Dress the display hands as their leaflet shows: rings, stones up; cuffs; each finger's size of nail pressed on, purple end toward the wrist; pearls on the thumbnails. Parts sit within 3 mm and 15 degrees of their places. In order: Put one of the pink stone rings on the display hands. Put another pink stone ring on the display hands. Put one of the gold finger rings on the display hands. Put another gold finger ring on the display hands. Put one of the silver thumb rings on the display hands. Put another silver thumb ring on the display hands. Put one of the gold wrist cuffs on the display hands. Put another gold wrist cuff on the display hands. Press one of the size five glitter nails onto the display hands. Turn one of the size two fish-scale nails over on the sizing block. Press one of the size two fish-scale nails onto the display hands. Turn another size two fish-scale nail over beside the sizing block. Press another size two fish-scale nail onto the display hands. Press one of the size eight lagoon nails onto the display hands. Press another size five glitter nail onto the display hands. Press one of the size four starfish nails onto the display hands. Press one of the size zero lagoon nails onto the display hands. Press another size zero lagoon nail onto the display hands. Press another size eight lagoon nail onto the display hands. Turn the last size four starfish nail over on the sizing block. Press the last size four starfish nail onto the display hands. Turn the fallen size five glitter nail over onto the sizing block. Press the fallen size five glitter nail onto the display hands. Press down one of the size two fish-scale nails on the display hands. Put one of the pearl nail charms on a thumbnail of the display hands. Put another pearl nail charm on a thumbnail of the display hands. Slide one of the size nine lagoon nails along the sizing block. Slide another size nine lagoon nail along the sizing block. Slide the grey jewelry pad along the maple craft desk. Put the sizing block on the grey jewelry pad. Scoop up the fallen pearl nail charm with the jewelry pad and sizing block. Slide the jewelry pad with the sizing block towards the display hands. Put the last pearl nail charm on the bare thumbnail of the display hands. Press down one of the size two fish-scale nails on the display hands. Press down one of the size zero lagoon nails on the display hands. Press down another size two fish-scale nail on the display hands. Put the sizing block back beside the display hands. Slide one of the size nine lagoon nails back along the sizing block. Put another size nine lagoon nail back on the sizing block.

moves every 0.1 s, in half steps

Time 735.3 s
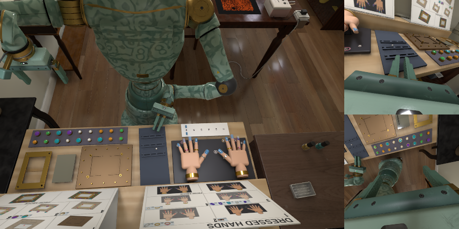C562 R400641353501600500400501494110e342610390 L488724345466521408406500535012e565673378

hold
hold
hold
hold
hold
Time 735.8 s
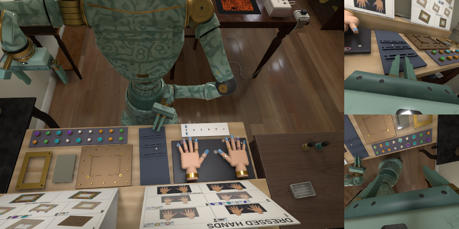C562 R400641353501600500400501494110e342610390 L488724345466521408406500535012e565673378

hold
hold
hold
L500488500
L500478498504500500500
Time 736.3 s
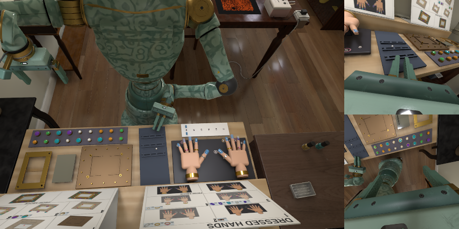C562 R400641353501600500400501494110e342610390 L488722344466521408406500535012e565672378

L502476490520494497500
L501480480538488493500
L501484472550484489500e503456468
L503490468558480486500e495448460
L501492466564480486500
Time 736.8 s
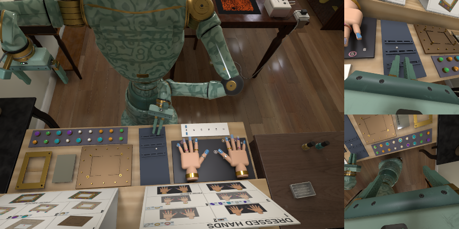C562 R400641353500600500400501494110e342610390 L488718338481559422402496521012e567663372

L501492468566480488500
L503494470566480488500
L505496468566480488500
L505502464564480490500
L503510464564480494500
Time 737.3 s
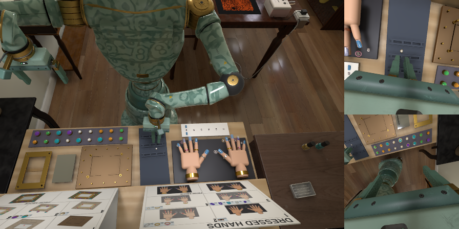C562 R400641353500600500400500494110e342610390 L489718328498595468400499501012e559647361

L501514468556482500500
L501512472546484503500
L503510482532490501500
L502506490518494501500
L500502496508496500500
